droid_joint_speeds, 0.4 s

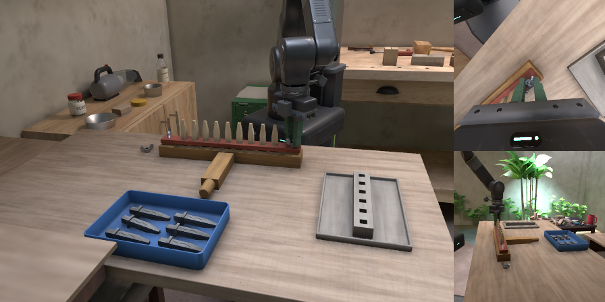R joints -45 27 112 0 41 56, 353 202 68, 0 0 -100, 20 98 0, 17. Torso joints 462. Base. Camera 1161 692 469, -68 -61 -41, -65 76 -4

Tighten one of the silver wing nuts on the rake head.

[0.00, 0.00, 0.00, -0.01, 0.00, 2.10, 1.00, 0.000, 0.000, 0.000, 0.000]
